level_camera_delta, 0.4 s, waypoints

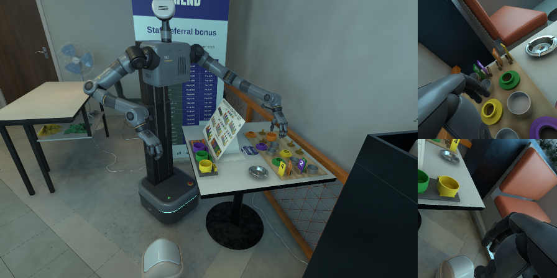R -252 605 921, -2 100 -1, 81 1 -59, 34, tips 17 22 123, 26 72 125, 6 72 124, -13 40 67. L 470 598 1228, -1 100 0, -39 0 92, 84, tips 17 4 123, 28 -97 125, 6 -97 125, -13 -40 67. Base. Camera 1484, 2 48 88, 100 -5 0

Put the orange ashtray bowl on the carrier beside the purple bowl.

R500500500500500500501t500500500i500500500m500500500r500500500 L523557631500491500499t500499500i500500500m500500500r500500500 B500500500
